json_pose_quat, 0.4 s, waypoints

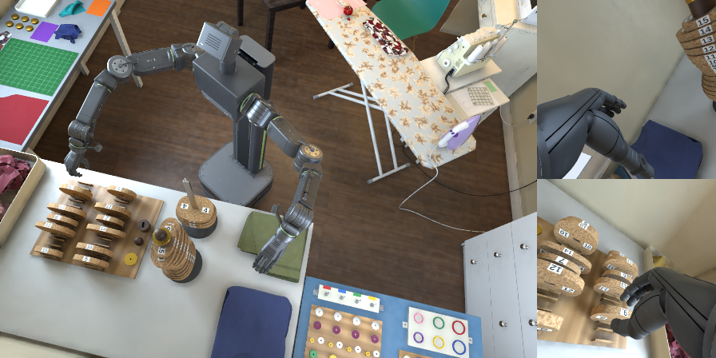R 721 -193 241, 0 0 -100, 99 16 0, 28, tips 13 19 104, 18 59 105, 4 60 105, -11 60 103, -24 61 92. L 500 629 451, 21 1 -98, -98 -5 -21, 81, tips 13 10 103, 18 -89 104, 3 -90 105, -11 -90 102, -24 -88 86. Base. Camera 727 729 1569, -36 -23 -90, -67 74 8
{"right": {"position": [0.721, -0.193, 0.241], "rotation": [0.001, 0.650, 0.760, -0.001], "gripper": 0.028, "thumb": [0.013, 0.019, 0.104], "index": [0.018, 0.059, 0.105], "middle": [0.004, 0.060, 0.105], "ring": [-0.011, 0.060, 0.103], "little": [-0.024, 0.061, 0.092]}, "left": {"position": [0.500, 0.629, 0.451], "rotation": [0.077, -0.719, 0.686, -0.076], "gripper": 0.081, "thumb": [0.013, 0.010, 0.103], "index": [0.018, -0.089, 0.104], "middle": [0.003, -0.090, 0.105], "ring": [-0.011, -0.090, 0.102], "little": [-0.024, -0.088, 0.086]}, "base": [0.000, 0.000, 0.000]}

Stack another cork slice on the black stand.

{"right": {"position": [0.724, -0.193, 0.238], "rotation": [-0.001, 0.650, 0.760, -0.002], "gripper": 0.027, "index": [0.018, 0.058, 0.106]}, "left": {"position": [0.505, 0.628, 0.449], "rotation": [0.076, -0.719, 0.686, -0.074]}, "base": [0.080, -0.013, 0.142]}
